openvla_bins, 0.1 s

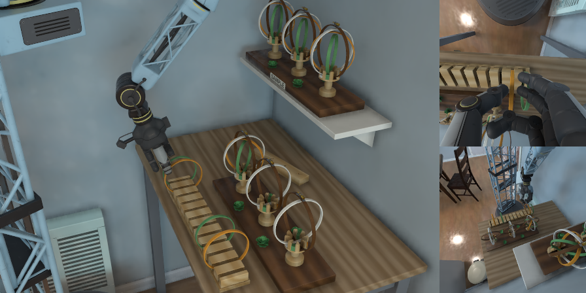R -171 57 1483, 28 77 58, -37 -47 80, 16, tips 0 -21 176, 30 18 178, 0 18 178, -30 -25 119. Base. Camera 949, 0 -86 -51

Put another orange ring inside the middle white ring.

130 130 130 128 127 129 26 128 128 128 128 128 128 128 128 128 128 128 128 128 128 128
